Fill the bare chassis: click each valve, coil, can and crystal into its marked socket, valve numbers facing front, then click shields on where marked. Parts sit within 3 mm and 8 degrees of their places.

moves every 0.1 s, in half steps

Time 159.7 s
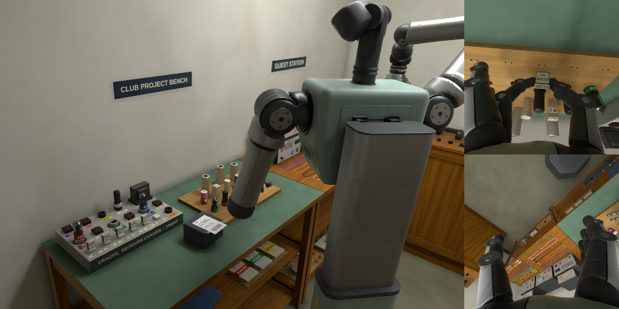C523 R663587593499600499401499486126t500425645i523574647m500574647r477574647e703502530 L524693597481597517435501424017t500519643i523412641m500485645r477411640e513650501

L462440479r500503502
L442442467i500502501r500505503
L424450457e489502466
L411462453500500500500i500502501m500549461r500502501e494502460
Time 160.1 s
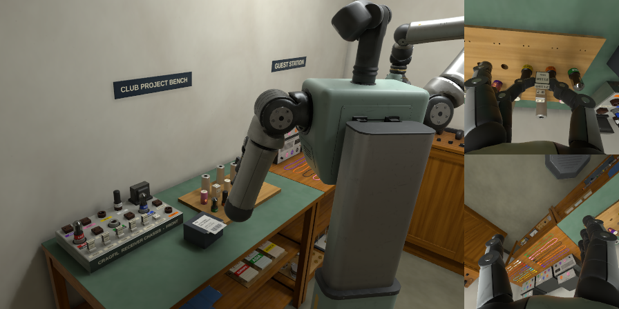C523 R663587593499600499401499486126t500425645i523574647m500574647r477574647e703502530 L512681591481597518435501424017t500519643i523416643m500485645r477415642e510650495

L405472450i500502501r500501500e504504459
L405480450500500500500e516504462
L405488450501500499500i500502501r500502501e521506468
L403492450r500504502e526506477
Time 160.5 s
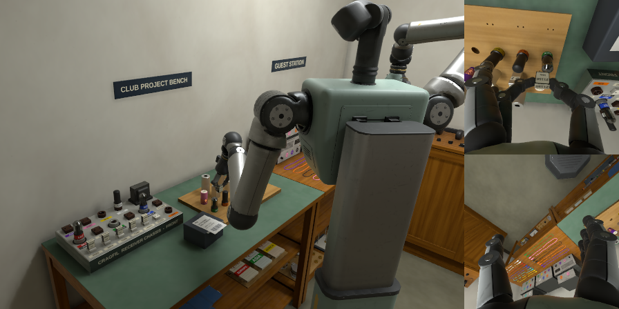C523 R662587593499600499401499486126t500425645i523574647m500574647r477574647e703502530 L491677581483597518435503424017t500519643i523418643m500485645r477417643e514651487

L403494450
L403496450501500501500
L400498450
L403500450
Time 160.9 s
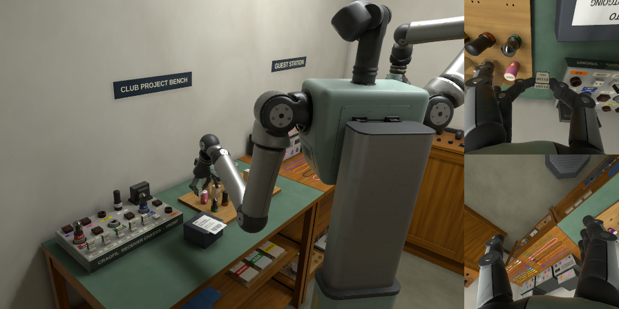C523 R662587593499600499401499486126t500425645i523574647m500574647r477574647e703502530 L470676570483597520435504424017t500519643i523418644m500485645r477420645e522653486

L403502450500500500500
L403504450
L401506449
L403508450501500501500
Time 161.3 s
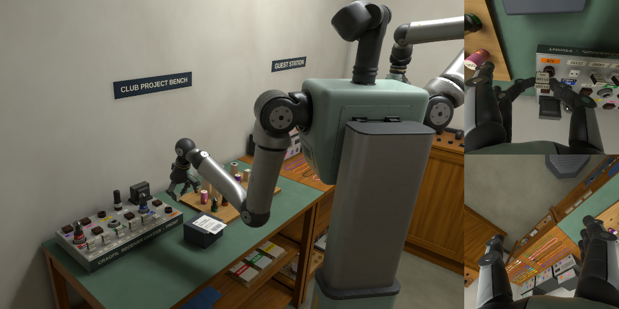C523 R662587593499600499401499486126t500425645i523574647m500574647r477574647e703502530 L449678559484597520435505425017t500519643i523418644m500485645r477420645e524653495

L414510456
L428514464
L448520476
L468522484
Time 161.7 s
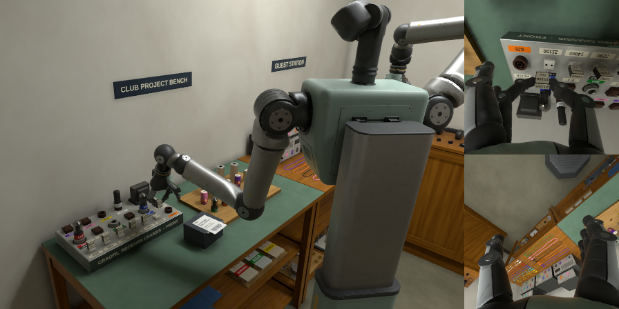C523 R662587593499600499401499486126t500425645i523574647m500574647r477574647e703502530 L433682551484597521434505425017t500519643i523418644m500485645r477420645e520651502

L484518490
L496514496
hold
L501500499
